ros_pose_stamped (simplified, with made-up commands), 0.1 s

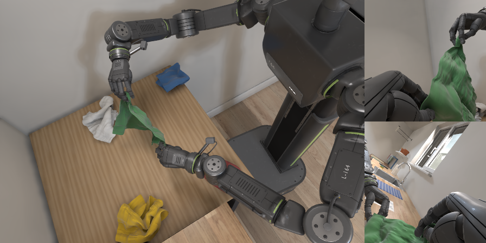R 597 -138 1162, 8 54 -84, 33 78 53, 0, tips 9 48 98, 18 39 103, 1 50 107, -11 40 102, -23 43 92. L 557 14 1046, 19 -75 -63, -84 21 -50, 0, tips 13 -37 103, 18 -48 106, 3 -44 104, -10 -40 102, -24 -42 92. Base. Camera 567 368 1802, -11 -48 -87, -92 38 -9
right_pose: {position: {x: 0.5969, y: -0.1378, z: 1.1622}, orientation: {x: -0.171, y: -0.943, z: -0.284, w: 0.009}}
right_gripper: {position: 0.0000}
right_thumb: {thumb_x: 0.0090, thumb_y: 0.0476, thumb_z: 0.0983}
right_index: {index_x: 0.0181, index_y: 0.0387, index_z: 0.1027}
right_middle: {middle_x: 0.0015, middle_y: 0.0502, middle_z: 0.1067}
right_ring: {ring_x: -0.0108, ring_y: 0.0402, ring_z: 0.1019}
right_little: {little_x: -0.0229, little_y: 0.0425, little_z: 0.0918}
left_pose: {position: {x: 0.5574, y: 0.0144, z: 1.0462}, orientation: {x: 0.477, y: -0.767, z: 0.408, w: 0.130}}
left_gripper: {position: 0.0000}
left_thumb: {thumb_x: 0.0135, thumb_y: -0.0369, thumb_z: 0.1033}
left_index: {index_x: 0.0178, index_y: -0.0478, index_z: 0.1056}
left_middle: {middle_x: 0.0033, middle_y: -0.0440, middle_z: 0.1044}
left_ring: {ring_x: -0.0105, ring_y: -0.0403, ring_z: 0.1024}
left_little: {little_x: -0.0235, little_y: -0.0425, little_z: 0.0917}
base: {forward: 0.0000, left: 0.0000, turn_left: 0.000}

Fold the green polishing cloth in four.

right_pose: {position: {x: 0.5971, y: -0.1385, z: 1.1615}, orientation: {x: -0.174, y: -0.943, z: -0.284, w: 0.009}}
right_thumb: {thumb_x: 0.0169, thumb_y: 0.0667, thumb_z: 0.0852}
right_index: {index_x: 0.0162, index_y: 0.0268, index_z: 0.0960}
right_middle: {middle_x: 0.0037, middle_y: 0.0371, middle_z: 0.0996}
right_ring: {ring_x: -0.0108, ring_y: 0.0408, ring_z: 0.1018}
left_pose: {position: {x: 0.5576, y: 0.0147, z: 1.0463}, orientation: {x: 0.477, y: -0.767, z: 0.408, w: 0.130}}
left_thumb: {thumb_x: 0.0155, thumb_y: -0.0537, thumb_z: 0.0954}
left_index: {index_x: 0.0168, index_y: -0.0361, index_z: 0.1013}
left_middle: {middle_x: 0.0033, middle_y: -0.0398, middle_z: 0.1024}
left_ring: {ring_x: -0.0105, ring_y: -0.0410, ring_z: 0.1024}
base: {forward: -0.0001, left: 0.0000, turn_left: 0.000}
